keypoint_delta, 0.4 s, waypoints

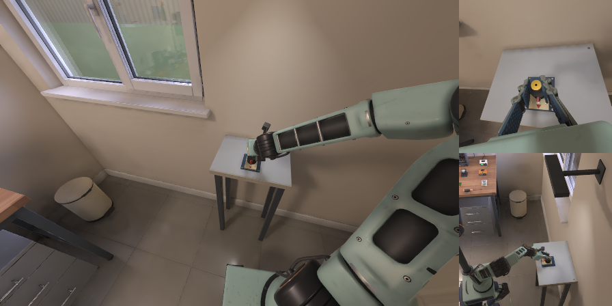R 116 488 545, -1 71 71, 100 -1 2, 25. Base. Camera 585, 0 68 73, 100 0 0

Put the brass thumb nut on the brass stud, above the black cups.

R499507500509501500490501500 B500500500
